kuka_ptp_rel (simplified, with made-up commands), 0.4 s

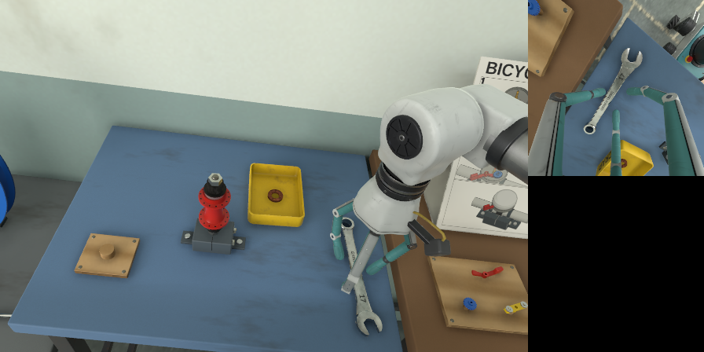R joints 105 85 -103 115 -92 85 116, 413 -383 24, 0 0 -100, -7 100 0, 48, tips 0 -30 200, 27 15 200, -26 15 200. Torso joints 261. Camera 86 -187 554, 70 -6 -71, 2 -99 11

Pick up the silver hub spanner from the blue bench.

PTP_REL {A1 -0.91, A2 -0.09, A3 -0.35, A4 -0.22, A5 -0.57, A6 -1.12, A7 -0.06}
GRIP(47.9)
